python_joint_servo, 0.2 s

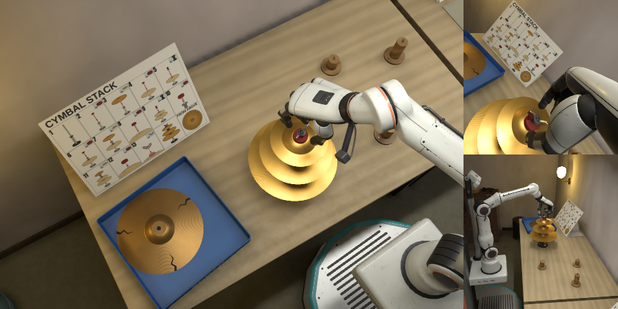R joints -19 -10 92 -19 72 -21, 533 191 302, 0 0 -100, 94 35 0, 34, tips 22 29 177, 21 104 178, 9 63 102, -14 57 92, -30 56 83. Torso joints 341. Camera 253 585 1335, 29 -20 -94, -55 -83 0
arm.servo_j([-0.336, -0.179, 1.607, -0.337, 1.256, -0.367])
arm.gripper.move(0.034)
arm.move_thumb(0.022, 0.029, 0.177)
arm.move_index(0.021, 0.104, 0.178)
arm.move_middle(0.009, 0.063, 0.102)
arm.move_ring(-0.014, 0.057, 0.092)
arm.move_little(-0.030, 0.056, 0.083)
torso.move(0.341)

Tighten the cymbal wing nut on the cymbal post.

arm.move_index(0.022, 0.104, 0.178)
arm.move_middle(0.009, 0.062, 0.104)
arm.move_ring(-0.014, 0.057, 0.093)
arm.move_little(-0.030, 0.056, 0.085)
